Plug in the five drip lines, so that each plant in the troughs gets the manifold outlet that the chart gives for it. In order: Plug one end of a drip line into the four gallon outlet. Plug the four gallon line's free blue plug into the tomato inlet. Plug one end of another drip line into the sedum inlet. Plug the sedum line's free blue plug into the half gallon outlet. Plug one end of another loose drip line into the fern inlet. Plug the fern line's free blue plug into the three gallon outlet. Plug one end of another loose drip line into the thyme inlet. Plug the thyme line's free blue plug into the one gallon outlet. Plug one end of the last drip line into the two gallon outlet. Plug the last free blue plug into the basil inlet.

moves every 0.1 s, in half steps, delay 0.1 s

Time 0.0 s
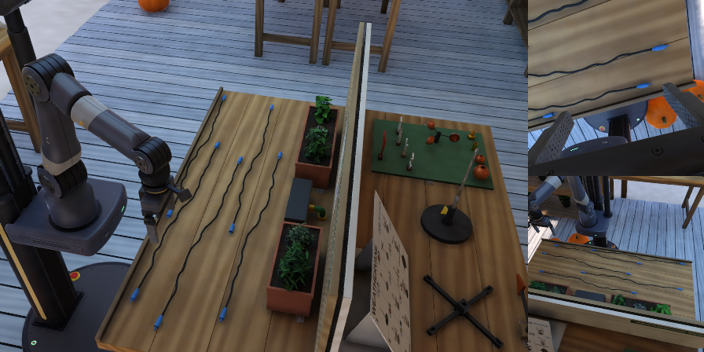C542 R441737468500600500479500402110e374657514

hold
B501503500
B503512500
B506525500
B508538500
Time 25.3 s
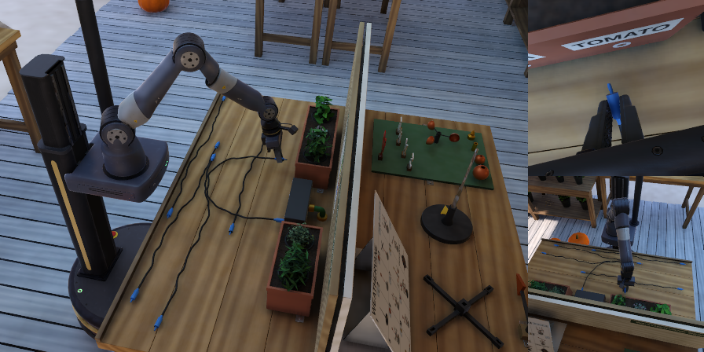C542 R525794603525597497489500401013e449682595

R507502495499504498500
hold
hold
R503498490
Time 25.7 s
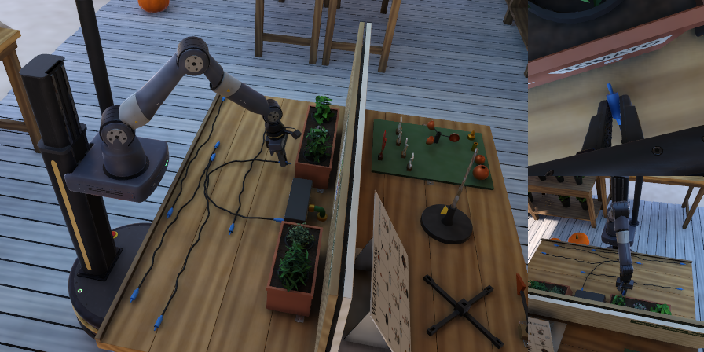C542 R529796600525597495480500402013e451684595

R510498481
R514498480
R514498484
R514498491
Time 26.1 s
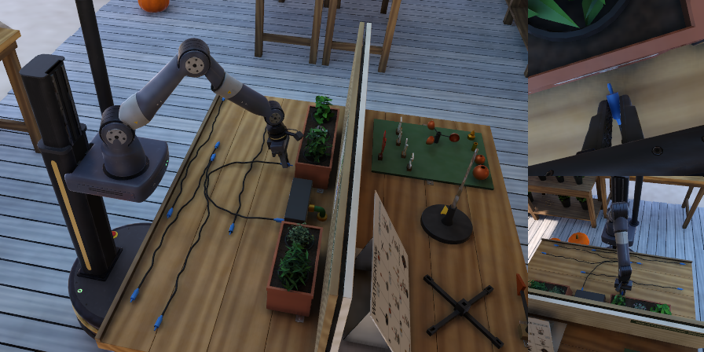C542 R531796597525597495480500402013e452685593

R512498493
R515498495
R519498495499500498500
R521498494500500494500
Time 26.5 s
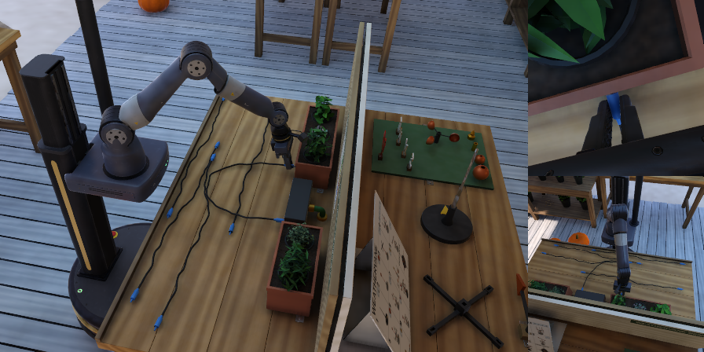C542 R535796596525597495480500402013e454687592

R523496494
R525496493500500494500
R530496494497500492500
hold
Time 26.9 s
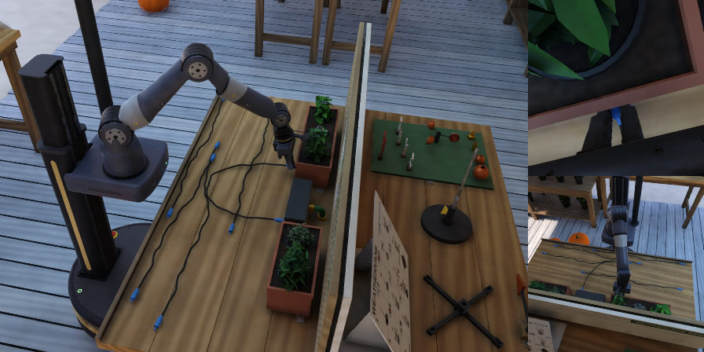C542 R537796595525597495481500402013e455688592

R521496494499500492500
hold
hold
R508496497501500496500
R496498499502500499500
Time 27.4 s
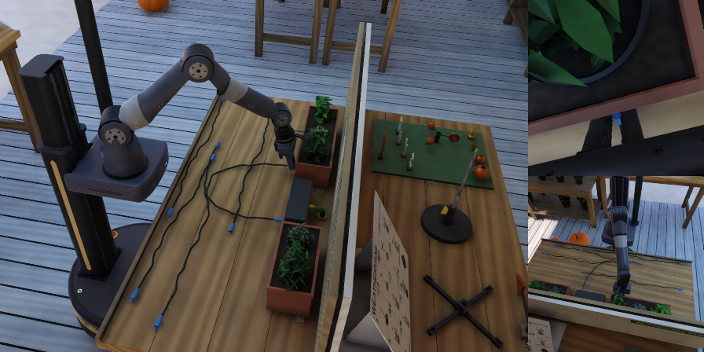C542 R537796595525597494480499402013e456689592

R492498501
hold
hold
R493498498498500501512
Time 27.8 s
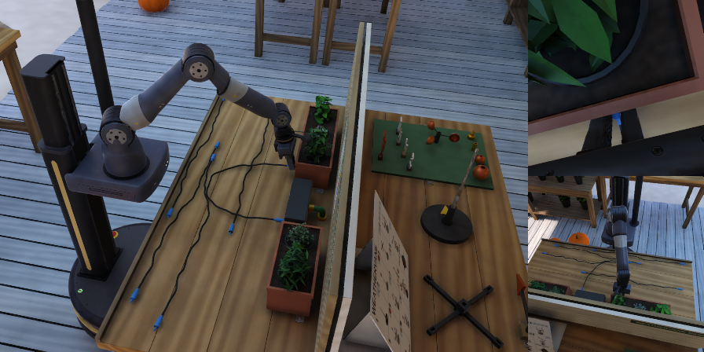C542 R537796595526597495480500402013e455688592

hold
hold
hold
hold
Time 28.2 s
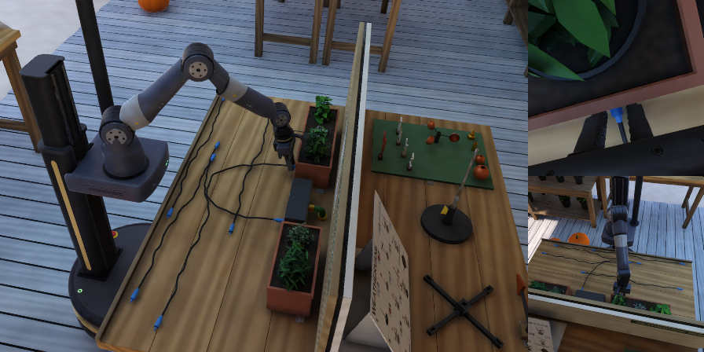C542 R536796595525597494480499402025e455688592

hold
R479482507
R462466518502498499500
R453458536502488499500
R454460551500478500500
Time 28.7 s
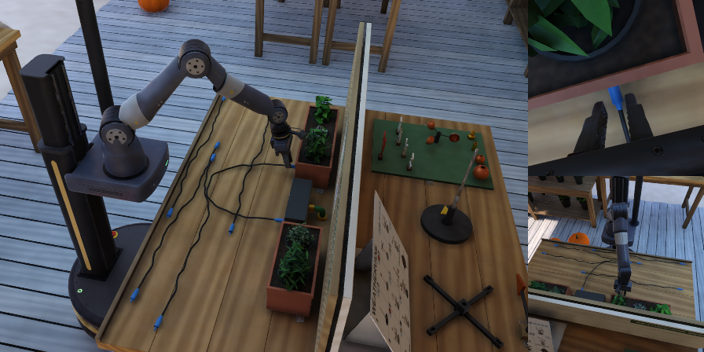C542 R533793597526597495481500402025e452684593

R461468567500470500500
R470476575500466500500
R478484580501464502500
R483488583501464502500
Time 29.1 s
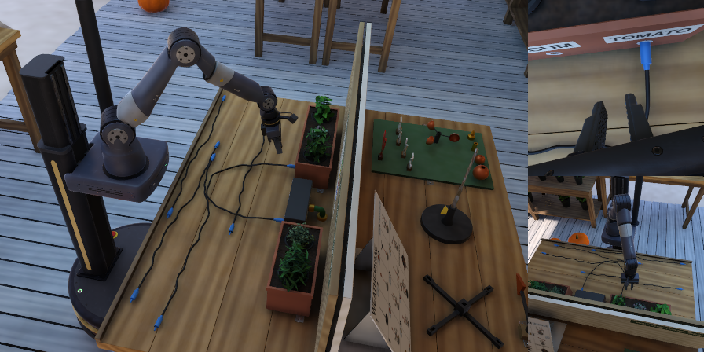C542 R525787609526597499498500400025e444678598

R488494585500464500500
R493498586500464500500
R495500585500464500500
R496500584502462499500
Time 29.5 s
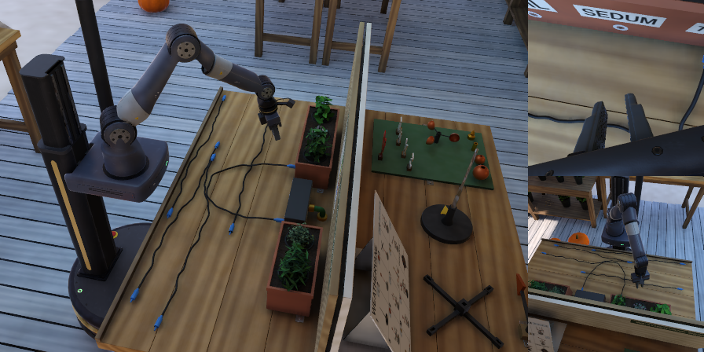C542 R522785629525597507528499404025e443678605

R496500582502464499500
R495500585500464500500
R496500582500464500500
R494502583503464501500
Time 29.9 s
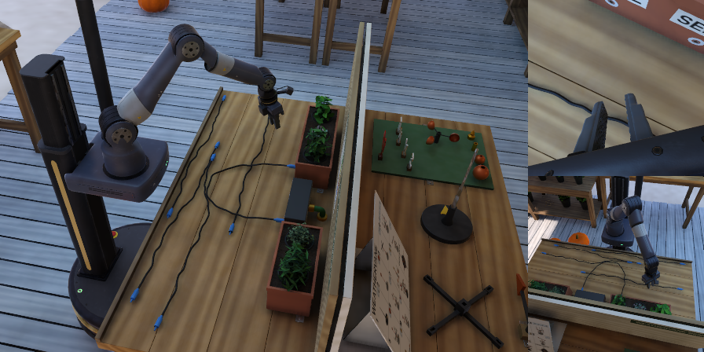C542 R522785648522597513553499415025e444682612

R494500583503464501500
R494500583500464500500
R496502582500464500500
R494504583502464499500
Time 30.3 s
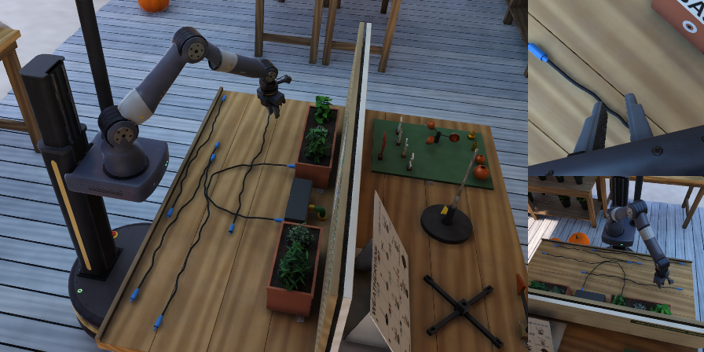C542 R521786667517597519574500433025e447688620

R494508583502464499500
R493510581502464499500
R496514582502464499500
R496516578500464500500
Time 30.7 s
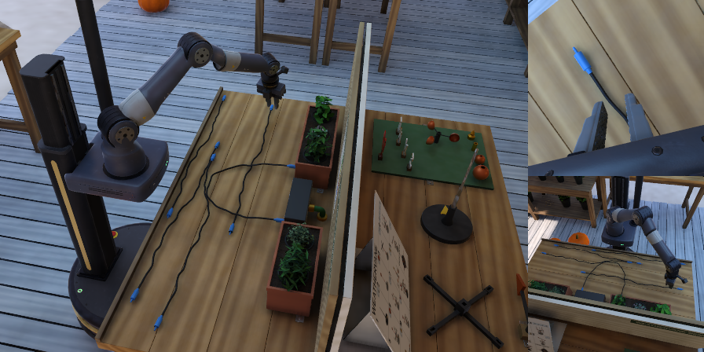C542 R520787685511597523590500455025e449697628

R493520564500468500500
R496520546502474499500
R496510525502484499500
hold
